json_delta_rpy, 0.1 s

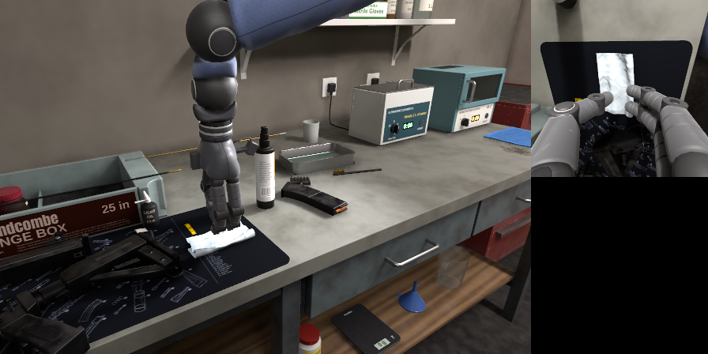R 973 -93 65, 8 -4 -100, -88 47 -9, 19, tips 0 -22 177, 15 20 178, -15 20 178. Camera 539 365 419, 52 -76 -39, -83 -56 -1

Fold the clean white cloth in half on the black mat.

{"arm": {"position": {"x": 7.8, "y": -4.5, "z": -5.4}, "rotation": {"roll": -0.5, "pitch": -1.5, "yaw": 1.0}}}
